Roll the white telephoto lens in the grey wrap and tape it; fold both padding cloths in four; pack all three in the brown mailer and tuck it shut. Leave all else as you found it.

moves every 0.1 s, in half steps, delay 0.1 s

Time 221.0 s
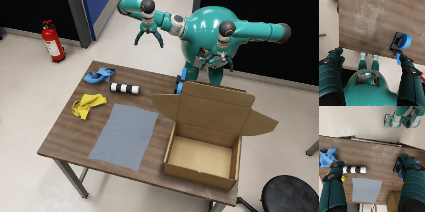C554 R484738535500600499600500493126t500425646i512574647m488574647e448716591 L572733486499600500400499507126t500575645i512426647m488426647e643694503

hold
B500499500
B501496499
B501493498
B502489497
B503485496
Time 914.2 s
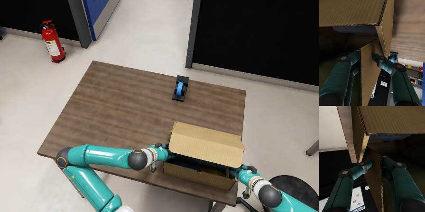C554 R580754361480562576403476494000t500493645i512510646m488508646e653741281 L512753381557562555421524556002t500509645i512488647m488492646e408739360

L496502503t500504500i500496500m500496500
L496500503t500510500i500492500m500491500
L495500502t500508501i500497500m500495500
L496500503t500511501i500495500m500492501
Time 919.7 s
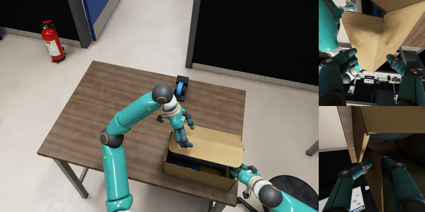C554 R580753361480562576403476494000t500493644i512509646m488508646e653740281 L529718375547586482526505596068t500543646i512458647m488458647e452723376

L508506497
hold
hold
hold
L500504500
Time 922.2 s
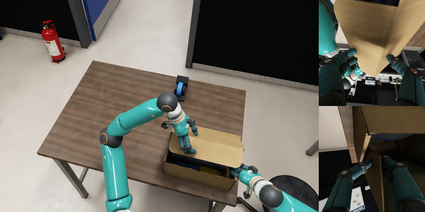C554 R581754361480562576403477494002t500492645i512511647m488509646e653741281 L533724372547586483527504596069t500543646i512457646m488458647e451725377

R504500500t500491500i500508500m500508500
R504500500t500493500i500504500m500504500
R503500499t500487501i500507500m500508501 Li500501500
Rt500493501m500505500
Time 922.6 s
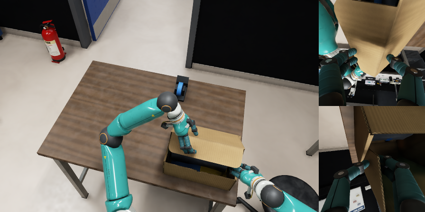C554 R582754361480562576403476494012t500485644i512515647m488514646e653741279 L533724372547586483527504596069t500543646i512457647m488458647e451725377

Rt500497501m500505500
Li500501499
hold
hold
R500496491
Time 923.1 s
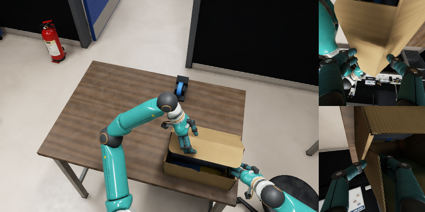C554 R582754361480562576403476494022t500480646i512519647m488519646e653741279 L533724372547586483527504596069t500543646i512458647m488458647e451725377

R498492483
R496488473
R495484466t500499500i500501500
R496482460 Li500500501
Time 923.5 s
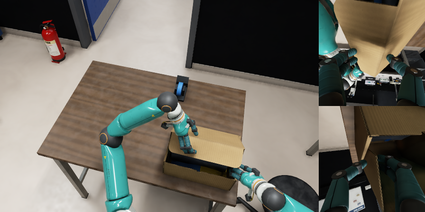C554 R582752358480562576403476494022t500480646i512519647m488519646e653741277 L533724372547586483527504596068t500543646i512458646m488458647e451725377

R495478457500498500500
R497480462500496500500
R500480469501492498500
R510482476500486496500
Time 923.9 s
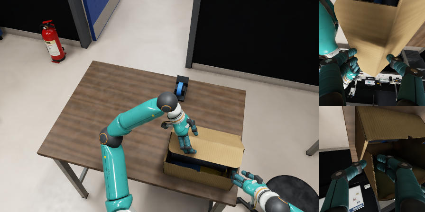C554 R581748349479562576403477492023t500479646i512520647m488519646e653742273 L533724372547586483527504596069t500543646i512458647m488458647e451725377

R518486482500480496500
R528490485502478496500
R533490488503476495500
R533490488502476492500
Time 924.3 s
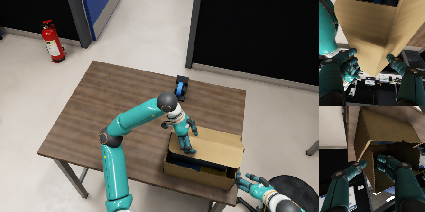C554 R584745344471562573404480480023t500479646i512520647m488519646e653745263 L533724372547586483527504596069t500543646i512458647m488458647e451725377

R530494491501476494500
R524496492503478495500
R520496492503478495500
R517494493502476492500
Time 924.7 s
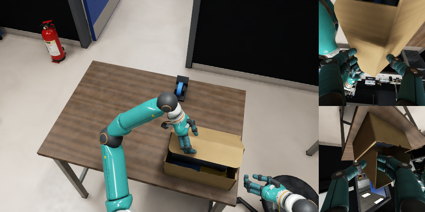C554 R591743342462562568408485463024t500479646i512520647m488519646e652749255 L533724372547586483527504596069t500543646i512458647m488458647e451725377

R516494495502476492500 Li500500499
R516496495501478494500
R514496494503478495500
R513498496504476493500
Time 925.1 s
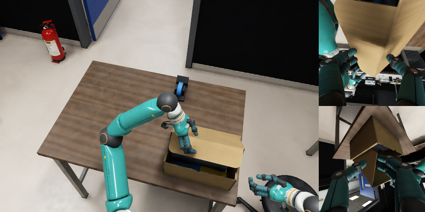C554 R594742341454564562415490448024t500479646i512520647m488519646e652750254 L533724372547586483527504596069t500543646i512458646m488458647e451725377

R513498496502476492500
R511498497501478494500 Li500500501
R508498497503478495500
R508498497503480495500
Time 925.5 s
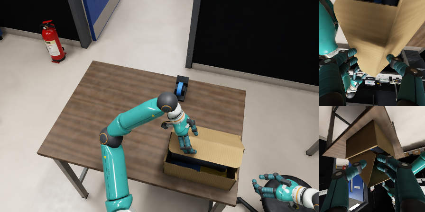C554 R596742339448565555424494435024t500479646i512520647m488519646e652750255 L533724372547586483527504596069t500543646i512457646m488458647e451725377

R507498499503482495500
R504498500500486496500 Li500501500
R503500499500488496500
R502500501501490498500
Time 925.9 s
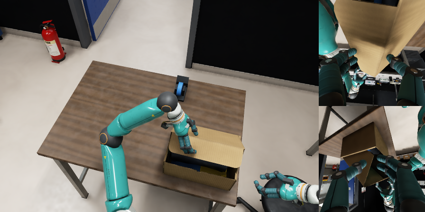C554 R598741339442566548435499424024t500479646i512520647m488519646e653749257 L533724372547586483527504596069t500543646i512457647m488458647e451725377

R502500501501494498500
hold
hold
L500502500503500499500
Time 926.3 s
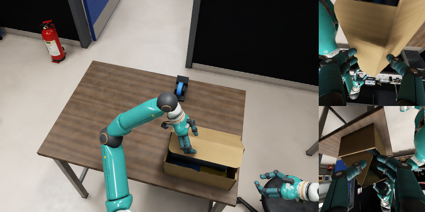C554 R598741339441567545439500421024t500479646i512520647m488519646e653749258 L533724372547586483527504596069t500543646i512457647m488458647e451725377

L501504498505500498500
L499506497505500498500
L499506497505500498500t500499500m500501500
L499508497508500497500
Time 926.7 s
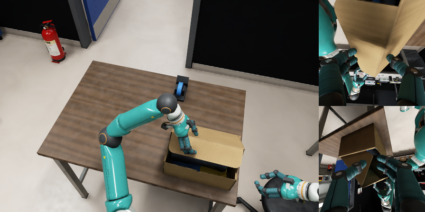C554 R598741339441567546439500421024t500479646i512520647m488519646e653749258 L533724372548586485527501596069t500544646i512458647m488458647e450725377

L497512496510500498500
L497514496511500497500
L498516495511500497500t500499500
L500516496513500496500i500501500
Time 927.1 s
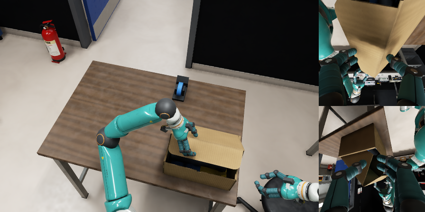C554 R598741339441567546439500421024t500479646i512520647m488519646e653749258 L532726371550586491527494596068t500543646i512458647m488458647e447726376

L499518497513500496500
L499518497513500497500t500495500i500504500m500504500
L499518497513500497500t500494500i500505500m500505500
L499518497513500496500
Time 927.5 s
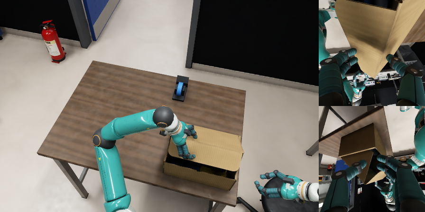C554 R598741339441567546439500421024t500479646i512520647m488519646e653749258 L532730371552585500527484595067t500542646i512457647m488459647e444727376

L499520497513500496500t500495499i500507499m500504499
L499522497513500497500t500495499i500507499m500504499
L499522497511500497500t500497500i500506500m500502500
L499522497511500497500t500501500i500501500m500499500
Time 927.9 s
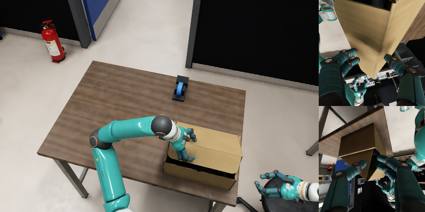C554 R598741339441567546439500421024t500479646i512520647m488519646e653749258 L532734370554584508526474593058t500537645i512459646m488464646e440728376

L498524499513500497500t500502501i500499501m500498501
L500522500513500497500i500499500
L500520500511500497500
L501516498508500497500i500501500
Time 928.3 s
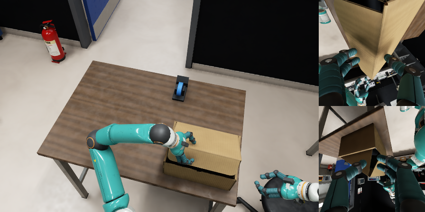C554 R598741339441567546439500421024t500479646i512520647m488519646e653749258 L532738370556582515525466591060t500538645i512458647m488464647e437730375

L500514500508500497500i500502500
L500512500m500501500
L500508500503500499500i500503501
Li500504501
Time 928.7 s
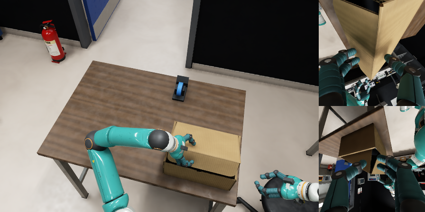C554 R598741339441567546439500421024t500479646i512520647m488519646e653749258 L532741369558579520525460588061t500538646i512457646m488463647e435731375

hold
L501502503i500504500
Li500504500
hold
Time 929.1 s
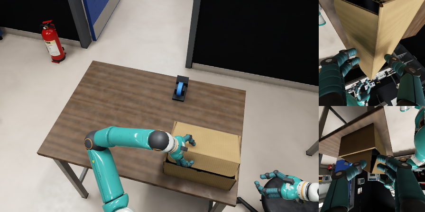C554 R598741339441567546439500421024t500479646i512520647m488519646e653749258 L532741369557579520525460588060t500538646i512457647m488464647e435731375

Li500504500
hold
Li500505500
hold
L501502503
L502504505
L503504508
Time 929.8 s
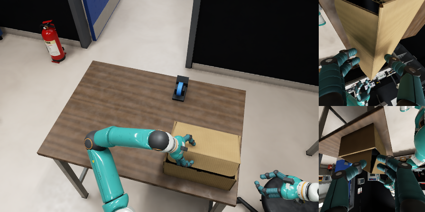C554 R598741339441567546439500421024t500479646i512520647m488519646e653749258 L532742369557579520525460588060t500538646i512458647m488464647e435731375

L503506508
L503506508
L503506508i500505500
L503506508
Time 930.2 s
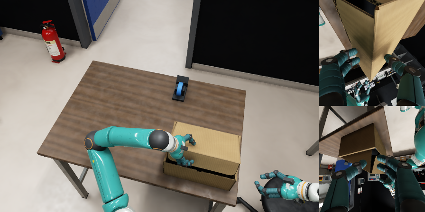C554 R598741339441567546439500421024t500479646i512520647m488519646e653749258 L532742370557579520525460588060t500538646i512459647m488464647e435732375

L503506508
hold
Li500504500
hold
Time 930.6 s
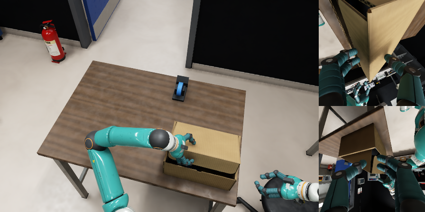C554 R598741339441567546439500421024t500479646i512520647m488519646e653749258 L532743371557579520524460588059t500538646i512460647m488464647e435732376

Li500503500
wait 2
L502504501
L500506500
L500508500503502499500
L498510499
L499512497t500499500i500502500
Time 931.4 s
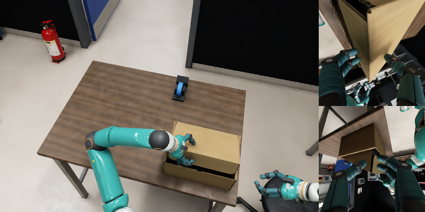C554 R598741339441567546439500421024t500479646i512520647m488519646e653749258 L532744371558579520525459588059t500538646i512459647m488464647e435733376

L499514497500500500500
L498516499
L500518500497500501500
L500516500496500503500
